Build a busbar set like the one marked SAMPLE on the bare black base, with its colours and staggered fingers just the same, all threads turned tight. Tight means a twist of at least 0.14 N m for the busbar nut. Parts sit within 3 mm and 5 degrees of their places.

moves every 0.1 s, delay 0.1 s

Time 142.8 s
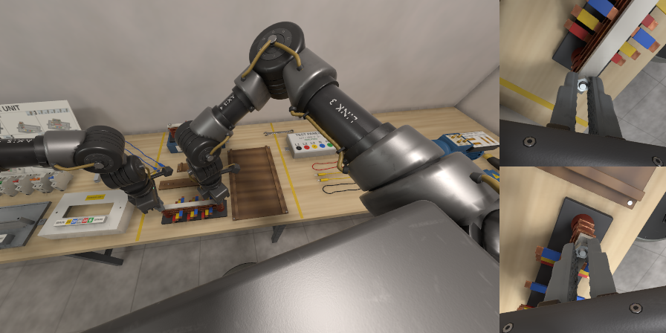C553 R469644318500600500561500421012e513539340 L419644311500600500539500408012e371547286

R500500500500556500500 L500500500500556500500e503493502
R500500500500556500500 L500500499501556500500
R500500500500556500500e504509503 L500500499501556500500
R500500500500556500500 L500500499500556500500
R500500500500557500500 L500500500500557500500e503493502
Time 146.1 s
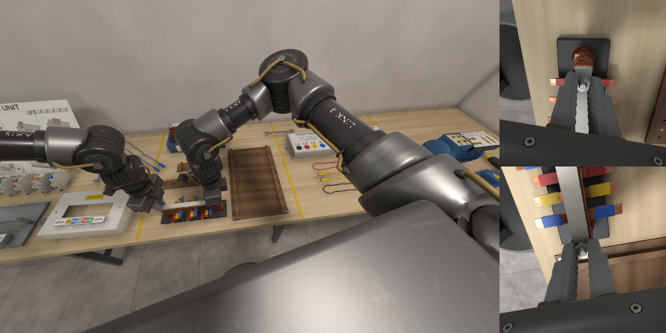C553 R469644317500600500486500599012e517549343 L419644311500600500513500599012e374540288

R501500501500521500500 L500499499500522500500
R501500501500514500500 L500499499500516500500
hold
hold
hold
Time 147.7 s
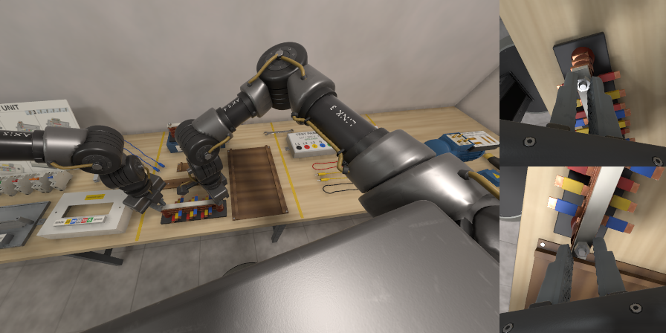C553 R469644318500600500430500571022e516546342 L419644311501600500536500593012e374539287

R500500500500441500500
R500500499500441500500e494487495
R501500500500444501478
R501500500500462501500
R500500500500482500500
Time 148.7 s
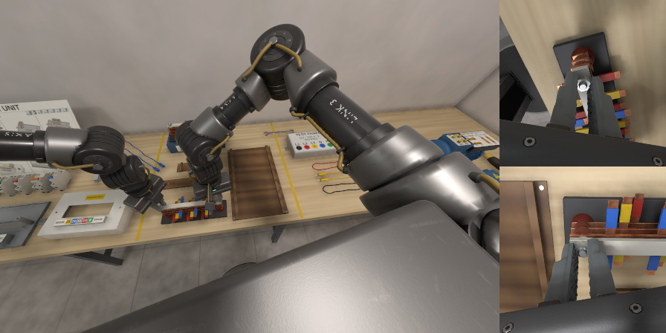C553 R469644318500600500407500465012e514539340 L419644311501600500537500593012e375539288

hold
R501500500500510500500
R501500500500520500500
R501500500500526500500
R501500500500527499500
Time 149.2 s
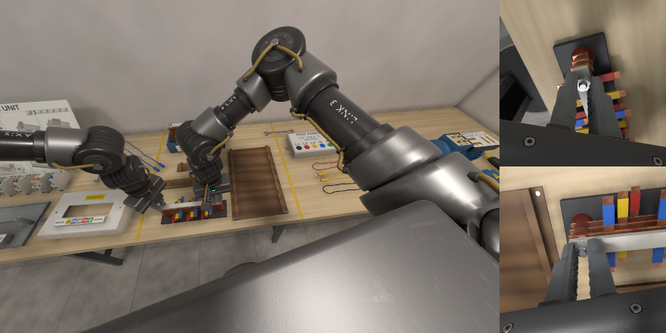C553 R469644318500600500402500481012e514540340 L419644311501600500536500593012e374539288

R501500500500527499500e502503502
R501500500500526500500
R501500500500526500500
R501500500500526500500
R501500500500526500500
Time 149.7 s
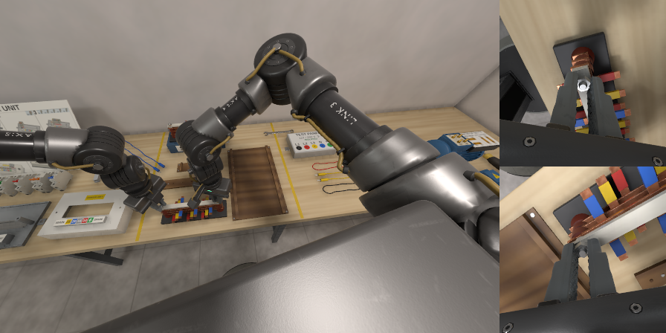C553 R469644318500600500403500525012e515543341 L419644311501600500536500593012e375540288

R501500500500526500500
R500500500500526499500e499504500
R500500500500526499500
R500500500500525500500
R500500500500526500500
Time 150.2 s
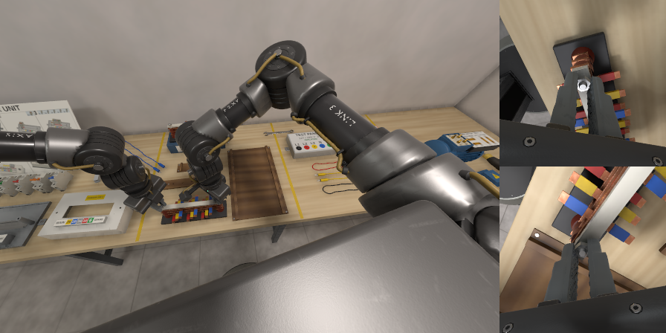C553 R469645318500600500423500564012e516546342 L419645311501600500536500593012e374540288

R500500500500526500500
R500500500500526500500
R500500500500526500500e500502500
R500500500500526500500
R500500500500526500500
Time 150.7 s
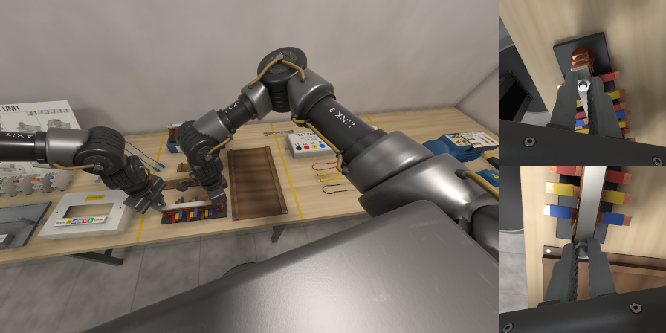C553 R469645317500600500457500590012e517549343 L419645311501600500536500593012e374540288

R500500501500525500500
R500500501500520500500
R500500501500514500500
R500499501500510500500
R500499501500509500500
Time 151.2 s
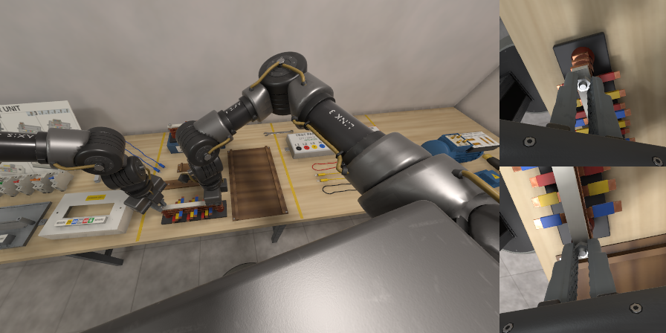C553 R469645317500600500488500599012e517551343 L419645311501600500536500593012e374540288

R500499500500510500500
R500499500500510500500
R500499500501509500500
R500499500501509500500
R500499500500509500500
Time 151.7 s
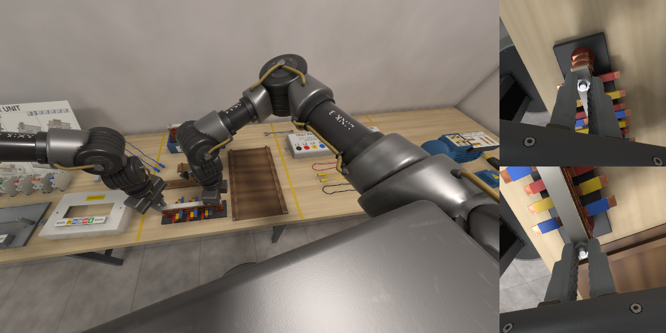C553 R469645317500600500502500600012e518552343 L419645311501600500536500593012e374540288

R500499500500509500500
R500499501500509500500
R500499501500510500500
R500499500500510500500e499496499
R500499500500510500500e498491499
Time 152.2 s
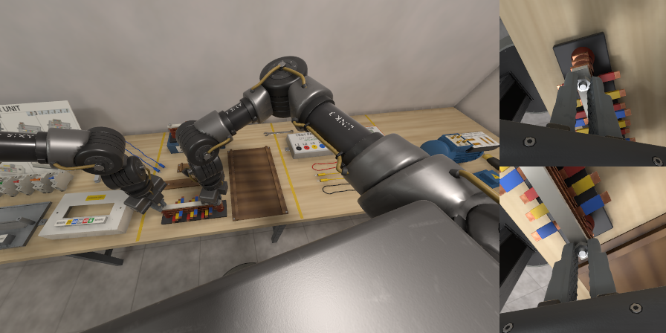C553 R469645317500600499517501599012e518553343 L419645311500600500536500593012e375540288

R500499500501510500500
R500499500501510500500e498493499
R500499500501509500500
R501499500500509500500
R500499500500510500500
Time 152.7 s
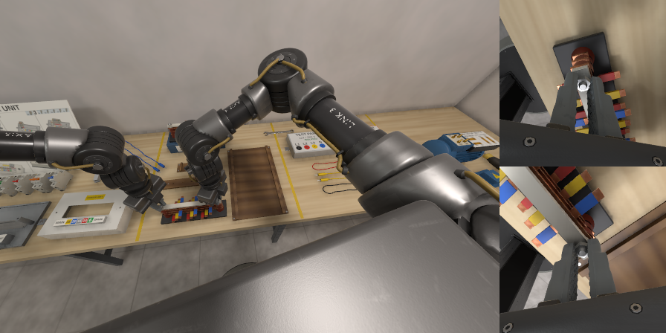C553 R469644317500600500530500595012e517549343 L419644311500600500536500593012e374539288

R500500500500499500500 L500500500500500500500
hold
hold
hold
hold
R501500499500500500519 L500500500500500500519
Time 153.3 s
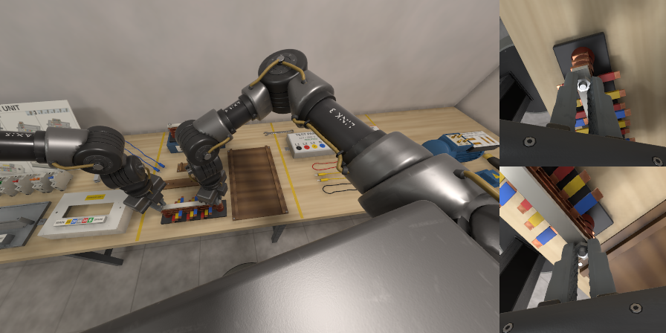C553 R469645317500600500531500595012e517549343 L419644311500600500536500593012e374540288

hold
hold
hold
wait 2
R500499500 L501499499
R500494500 L501494499
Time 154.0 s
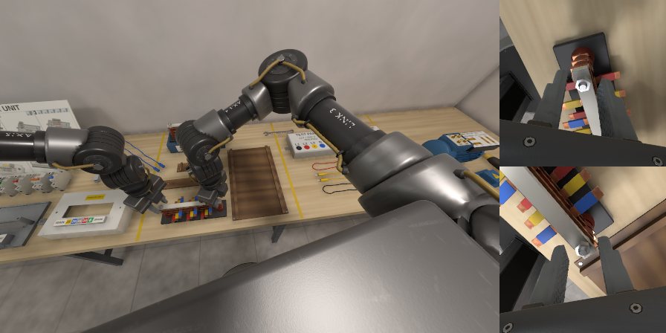C553 R469645317500600500531500595031e517549343 L419645311500600500536500593031e374540288

R500487500500500500529 L500487500500500500529
R501475501 L499475500
R503463501e505466498 L497463498
R511454503e514451498 L489454496
R521451506e525450500 L479451492
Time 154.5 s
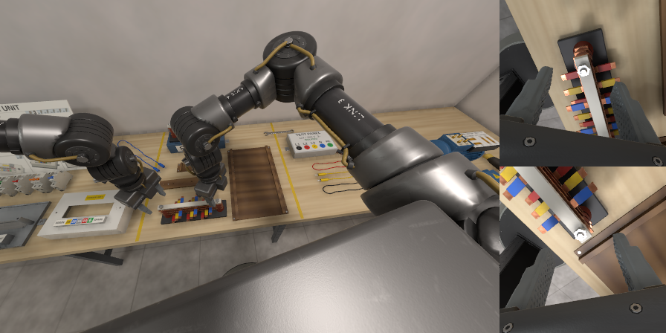C553 R470633318500600500531500595060e519542343 L418633311501600500536500593060e373533285

R531456510e537460504 L470456489
R536463512 L465463488
R531476510 L470476490
R520486507 L480486493
R510494504 L490495496
